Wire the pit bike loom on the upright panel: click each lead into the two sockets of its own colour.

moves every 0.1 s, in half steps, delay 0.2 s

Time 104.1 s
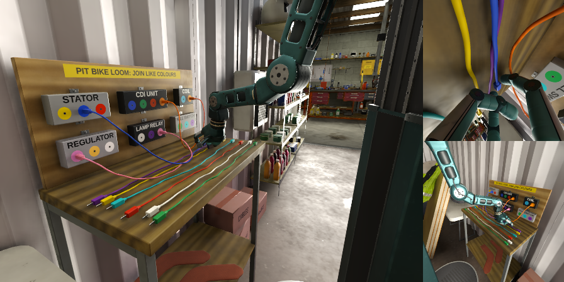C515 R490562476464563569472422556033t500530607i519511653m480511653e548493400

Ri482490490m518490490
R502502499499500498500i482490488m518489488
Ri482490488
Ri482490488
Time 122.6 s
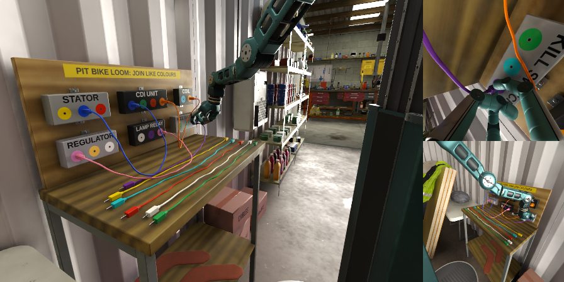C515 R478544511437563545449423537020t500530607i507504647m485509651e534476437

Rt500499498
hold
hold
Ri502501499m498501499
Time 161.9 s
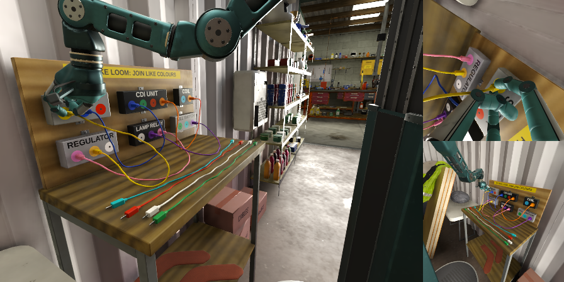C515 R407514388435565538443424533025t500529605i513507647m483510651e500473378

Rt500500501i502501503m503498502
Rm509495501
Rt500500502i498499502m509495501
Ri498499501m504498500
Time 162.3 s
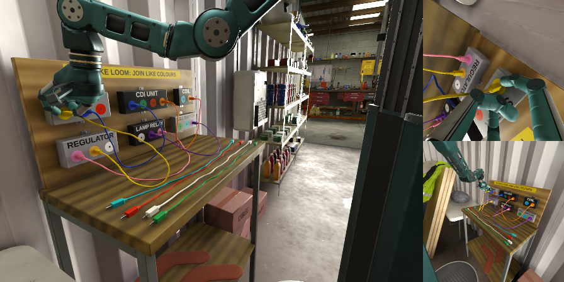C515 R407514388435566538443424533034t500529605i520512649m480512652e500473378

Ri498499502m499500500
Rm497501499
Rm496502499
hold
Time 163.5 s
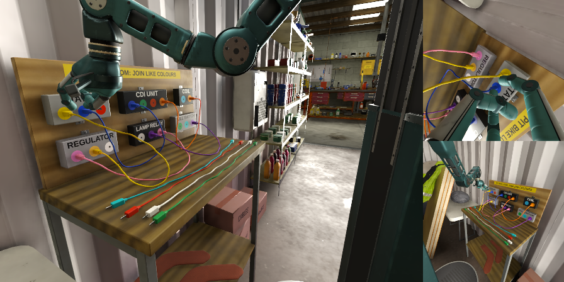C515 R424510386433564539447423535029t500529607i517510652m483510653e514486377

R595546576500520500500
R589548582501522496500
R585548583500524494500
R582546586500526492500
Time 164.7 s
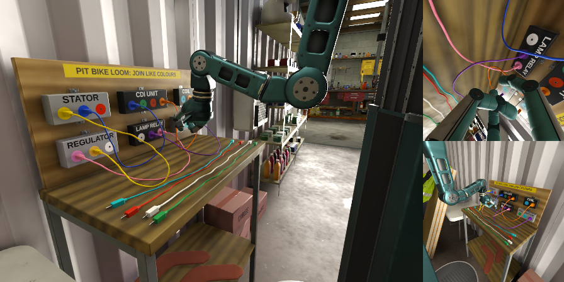C515 R481537438463567565468426559029t500529607i517510652m483510653e556501386

R582536593499528498500
R580536595499528498500
R578536594502528499500
R572536589502526499500
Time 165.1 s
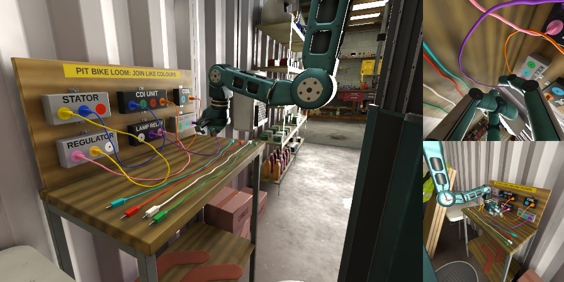C515 R499545457477567570479426564029t500529607i517510652m483510653e559501386

R566534581500524500500
R553530568500520500500
R544524556500516500500
R531518541499510498500
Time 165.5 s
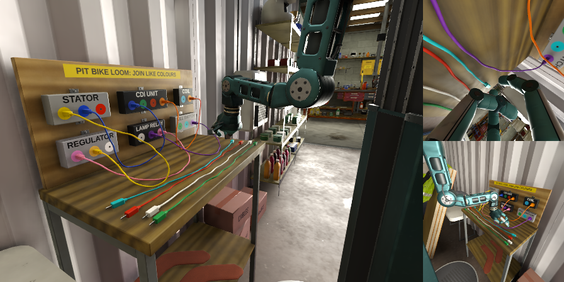C515 R514552474489567573491426566029t500529607i517510652m483510653e558501390

R521510529499508498500
R510506514
hold
hold
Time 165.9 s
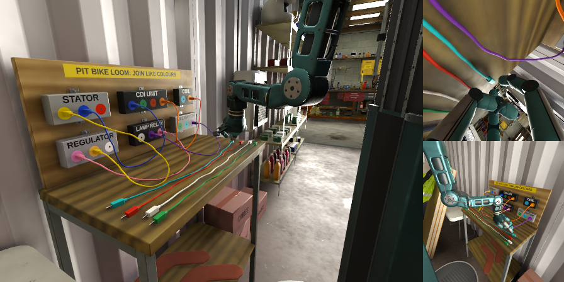C515 R519555481493567574494426567029t500529607i517510652m483510653e556501394

hold
hold
R504506507
R508512512
R508518514502502501500
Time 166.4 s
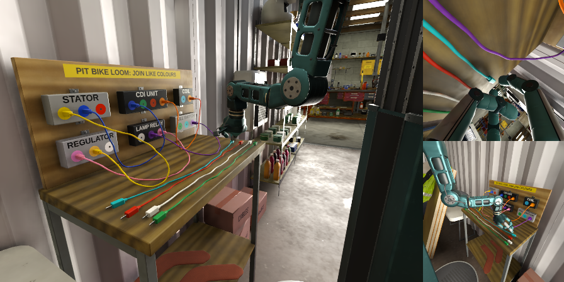C515 R519555481494567574494426567029t500529607i517510652m483510653e556500394

R508520512
R505520511
R504518507
R501514504
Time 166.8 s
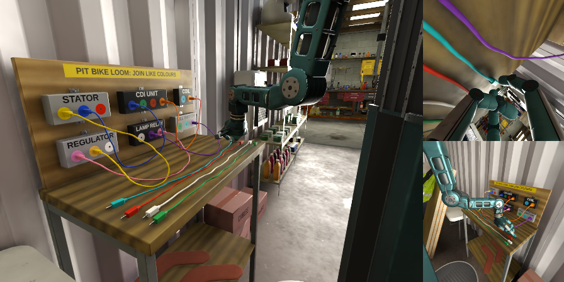C515 R521559484494566575495425566029t500529607i517510652m483510653e556500395

R500510500
hold
hold
hold
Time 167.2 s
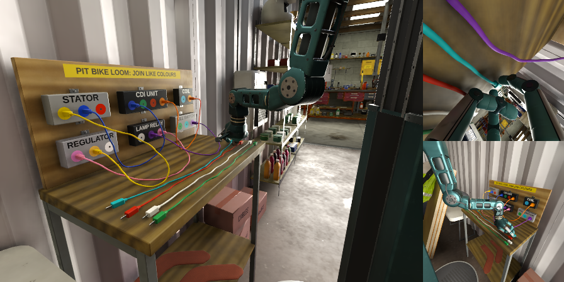C515 R521562484494566575495425566029t500529607i517510652m483510653e556500396

hold
Ri491495501m508495500
Ri485491494m516491493
Ri484491493m517490492
Ri481489488m519489488
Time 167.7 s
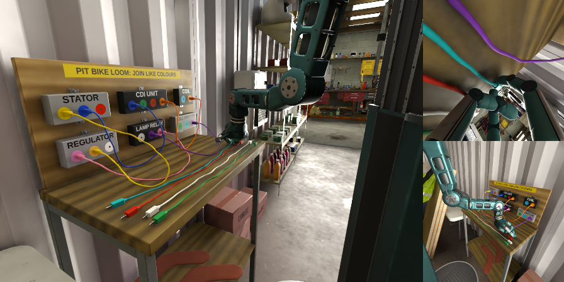C515 R521561484494566575495425566023t500529607i513507653m487508653e556500396

Ri482489488
hold
Rm519489488
hold
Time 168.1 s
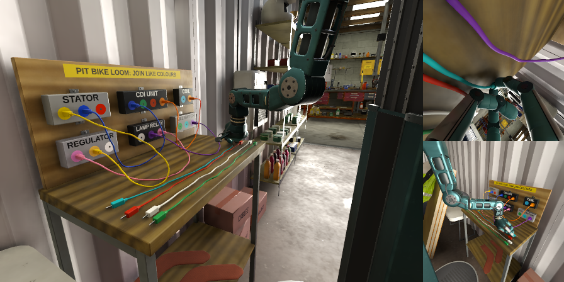C515 R521561484494566575495425566020t500529607i510506651m487507653e556500396

hold
R500480500
R495458497500496500500
R478434488500486500500
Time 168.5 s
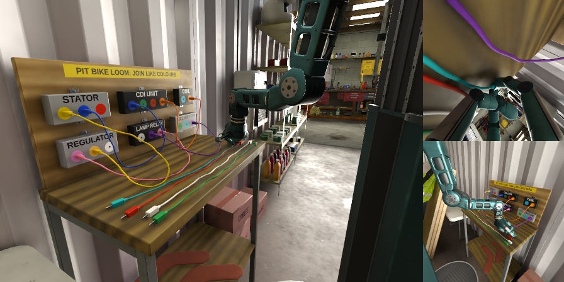C515 R521560484494566574495425566020t500529607i510506651m487507653e556500396

R460424476500476500500
R437424471500462500500
R423434471500452500500
R415450481500448500500
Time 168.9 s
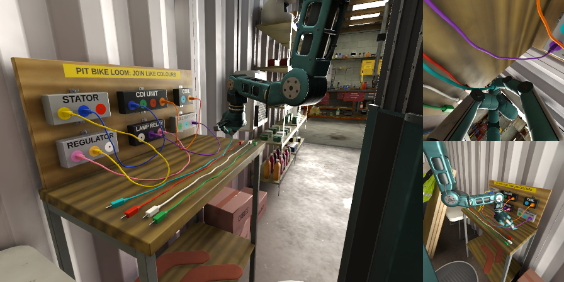C515 R513546480481567572484425565020t500529607i510506651m487507653e556500394

R411464495500446500500
R408476519502446499500
R407486538502448499500
R410496554500450500500
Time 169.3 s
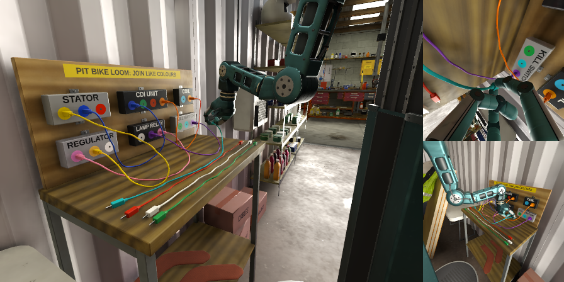C515 R494537479456566560461425553020t500529607i510506651m487507653e550499401

R420506561500456500500
R454518562500464500500
R489528553500472500500
R511528543500482500500
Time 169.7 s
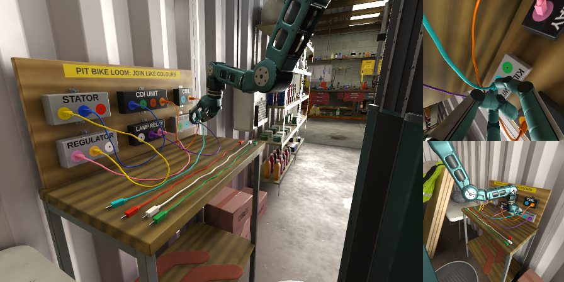C515 R478538491439566544446425538020t500529607i510506651m487507653e540491417

R515522529500488500500
R508512514
hold
hold
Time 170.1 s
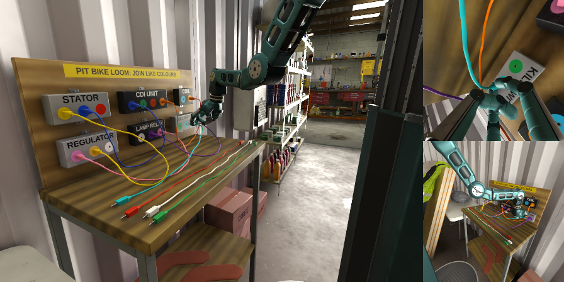C515 R480543497435566537442425533020t500529607i510506651m487507653e540487424

hold
hold
R495502504501498504500
R490504507502496506500
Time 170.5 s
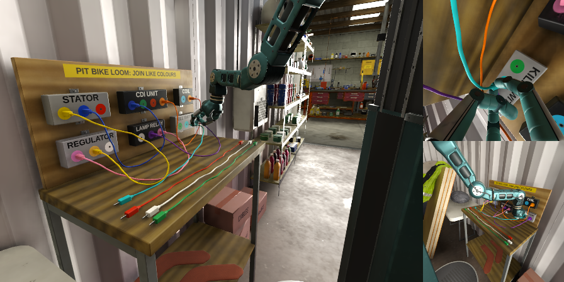C515 R480543497435566537442425533020t500529607i510506651m487507653e540487424

R490504507
R489502505
R488500503
R489500505
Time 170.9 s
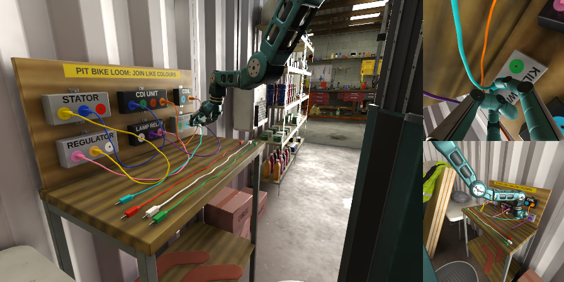C515 R477544498433564537444424531020t500529607i510506651m487507653e539486425

R488500508
R482500509
R478500511
R473500514
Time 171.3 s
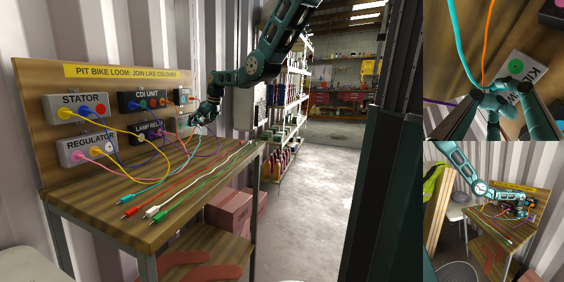C515 R476544499433565537443424531020t500529607i510505650m487507652e537484427

R471502515
R469500515t500500498
R469500515
R471500515
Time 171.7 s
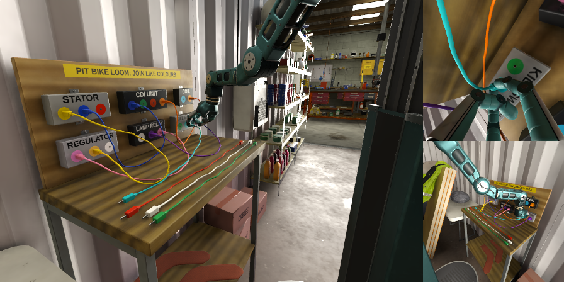C515 R474544500433565537443424532020t500529606i509505649m487508652e535482430

R485502506
R493500504
R492500502t500500501
R492500502
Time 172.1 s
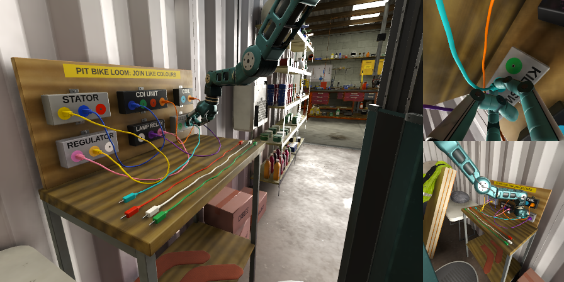C515 R473544501433565537444424531020t500529605i509505650m487507652e535482429

hold
hold
Rt500500501i509505499m494503500
Rt500500499m491505500
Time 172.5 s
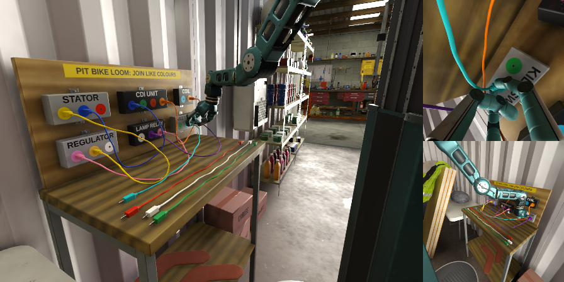C515 R474544501433565537444424531020t500529606i509505650m487507652e535482429

Rm490506499
Ri510506499m492504500
Ri504502502m500500501
Ri500500503m504498501
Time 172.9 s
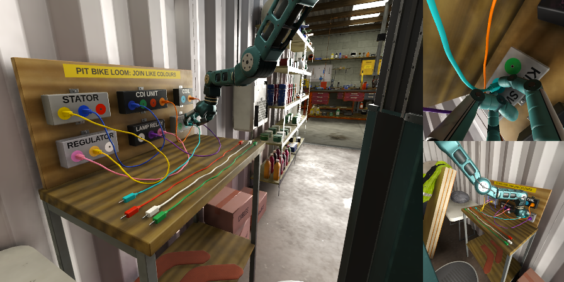C515 R472544501433564537443424531033t500529605i518511648m478512651e535482430

Rt500500501i497498503m507496501
Rt500500502m504498501
Ri498499501m502499500
hold
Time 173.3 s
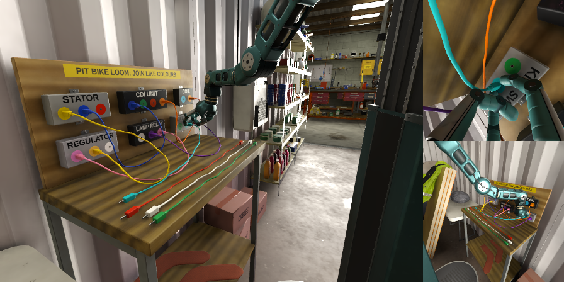C515 R473544501433564537444423531030t500529606i519511651m483510653e535482430

Ri499499501
hold
R502498499
R515488495
R533478486
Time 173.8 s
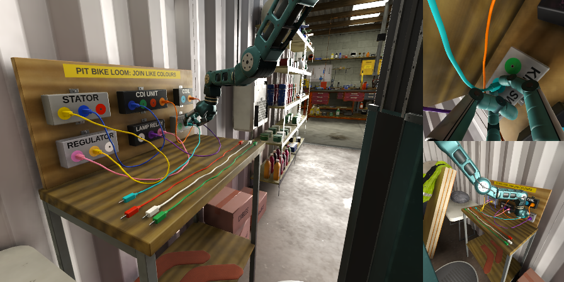C515 R473544501433564537444423531029t500529607i517510653m484509652e535482429

R557482468
R575492451500498500500
R589508434
R591520421500496500500
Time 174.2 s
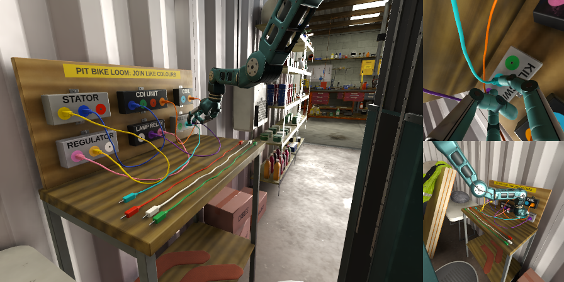C515 R481541496433565537443424531028t500529607i517510653m484509652e543490421

R576526403500488500500
R551522389500482500500
R523516381500476500500
R504514374499470498500
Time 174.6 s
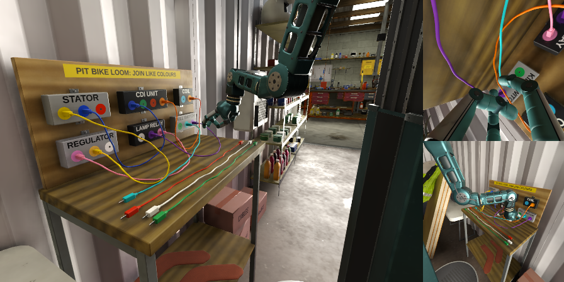C515 R497544478431565533442424528029t500529607i517510653m484509652e555499402

R492510373499468498500
R484508373500466500500
R478506375498464501500
R474506376498462501500
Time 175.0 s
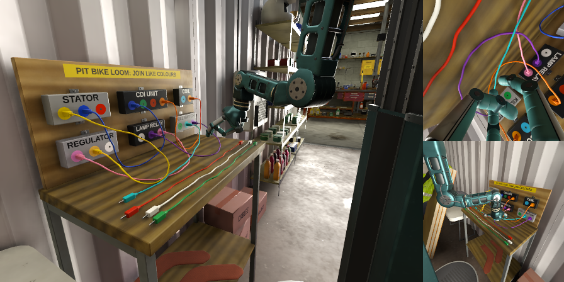C515 R497547452427566518436424515029t500529607i517510653m484509652e562501385

R470504377500462500500
R470504376500462500500
R468504376500462500500
R466506379498460501500
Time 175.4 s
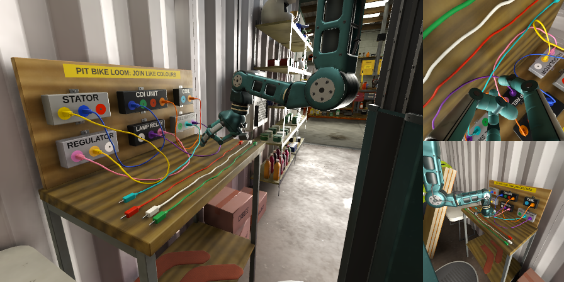C515 R491548425425566498434425498029t500529607i517510653m484509652e569501377

R459506381498460501500
R451510383500462500500
R440512388500462500500
R430514396498464499500
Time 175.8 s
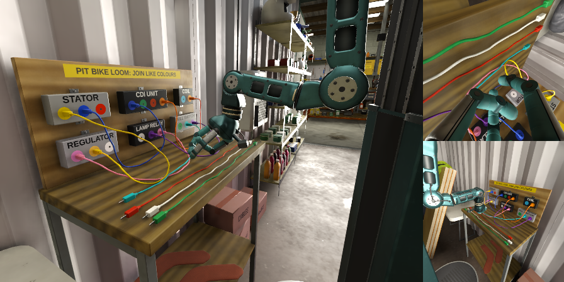C515 R483549399428566478437425480029t500529607i517510653m484509652e571501379

R423514408498466499500
R420514426500468500500
R422514454500472500500
R430512481500478500500
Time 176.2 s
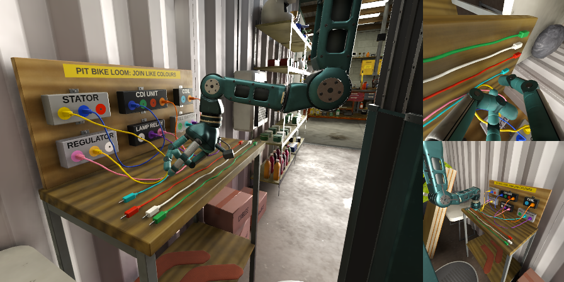C515 R468552378437567460444425465028t500529607i517510653m484509652e558501384

R446508499500484500500
R462506505500490500500
R481504506m499500500
hold
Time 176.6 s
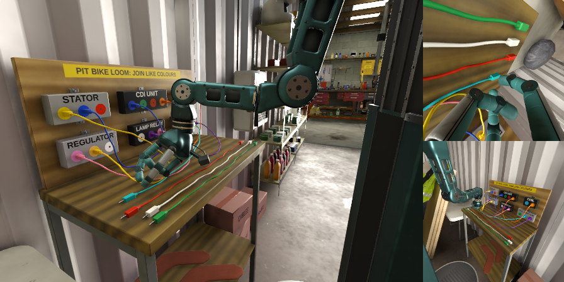C515 R455554374443567452450425456029t500529607i517510653m484509652e544499386

R500498500500500500500
R500498500
R498500499
R494508493
